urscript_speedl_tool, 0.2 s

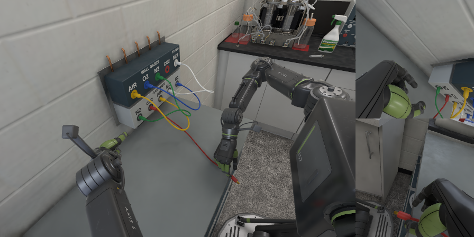R 194 656 410, 28 93 -23, -64 0 -77, 17, tips 15 25 124, 15 69 125, 7 44 74, -10 40 66, -22 39 59. L -197 409 379, 28 27 92, 80 -60 -7, 17, tips 15 -24 124, 15 -69 125, 7 -43 74, -10 -40 66, -21 -39 59. Base. Camera 694, -3 66 75, 100 4 0

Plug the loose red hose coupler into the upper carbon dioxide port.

speedl(in_tool([0.000, -0.002, 0.005, 0.00, 0.00, 0.00]), a=5) # right
rq_move(210) # right
set_thumb([0.000, 0.000, 0.000]) # right
set_index([0.000, 0.000, 0.000]) # right
set_middle([0.000, 0.000, 0.000]) # right
set_ring([0.000, 0.000, 0.000]) # right
set_little([0.000, 0.000, 0.000]) # right
speedl(in_tool([0.000, 0.000, 0.000, 0.00, 0.00, 0.00]), a=5) # left
rq_move(211) # left
set_thumb([0.000, 0.000, 0.000]) # left
set_index([0.000, 0.000, 0.000]) # left
set_middle([0.000, 0.000, 0.000]) # left
set_ring([0.000, 0.000, 0.000]) # left
set_little([0.000, 0.000, 0.000]) # left
set_base([0.000, 0.000, 0.00])
